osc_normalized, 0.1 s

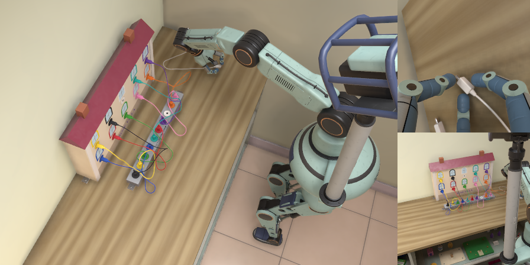R 493 -276 819, -51 -33 -79, 67 43 -61, 25, tips 0 -21 146, 18 10 146, -18 10 146. Base. Camera 185 946 2420, 14 -47 -87, -93 -36 4

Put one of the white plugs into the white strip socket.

[0.000, 0.000, 0.000, 0.000, 0.000, 0.000, 0.73, 0.000, 0.033, 0.006, -0.025, -0.018, 0.004, 0.030, -0.018, 0.006, 0.000, 0.000, 0.000]
